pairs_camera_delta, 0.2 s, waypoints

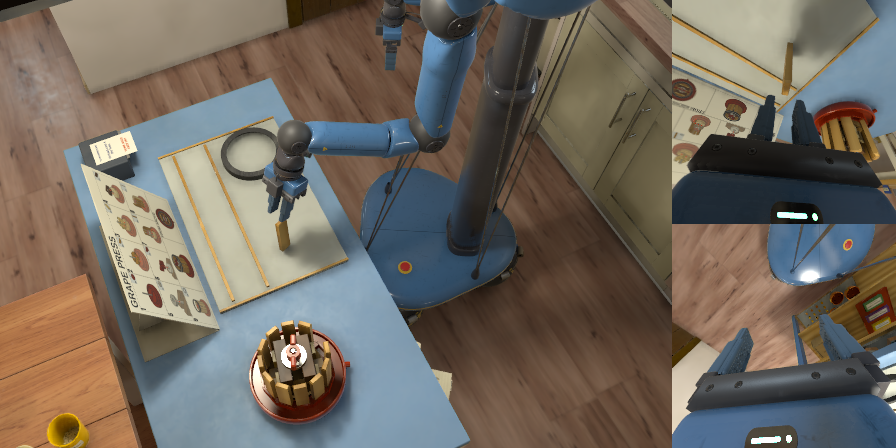R 157 -491 1966, 2 51 86, -7 86 -51, 94. L -136 -30 1632, -21 70 68, 75 56 -35, 27. Base. Camera 2355, -2 -51 -86

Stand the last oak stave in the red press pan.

R: position x=+0 y=+0 z=+0 | L: position x=+1 y=+4 z=+7 rotation rx=+0.0 ry=-0.3 rz=-0.4 | base forward=+0 left=+0 turn_left=+0.0
